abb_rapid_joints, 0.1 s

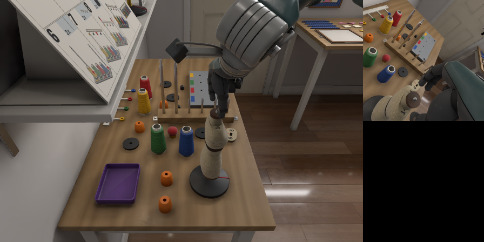R joints 117 56 -117 117 -105 108 -49, 466 -295 291, -5 -3 -100, 22 -98 2, 47, tips 15 16 124, 24 78 125, 6 78 125, -10 40 66, -21 39 60. Torso joints 736. Base. Camera 475 139 591, 13 -76 -63, -99 -16 -1
MoveAbsJ [116.7,56.5,-117.0,117.5,-105.0,108.3,-49.1], vmax, fine, tool0;
g_MoveTo 47.4;
Set_thumb [14.9,15.7,124.4];
Set_index [23.9,78.1,125.0];
Set_middle [6.4,78.0,125.3];
Set_ring [-9.5,40.0,66.0];
Set_little [-21.4,39.3,59.5];
Set_torso [735.8];
Set_base [0.0,0.0,0.0];

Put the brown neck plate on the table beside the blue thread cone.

MoveAbsJ [116.3,56.5,-117.2,117.6,-105.4,108.0,-48.9], vmax, fine, tool0;
Set_thumb [14.7,15.3,124.4];
Set_index [23.9,77.9,125.0];
Set_middle [6.5,77.4,125.3];
Set_little [-21.4,39.6,58.8];
Set_base [-0.1,-0.1,0.0];
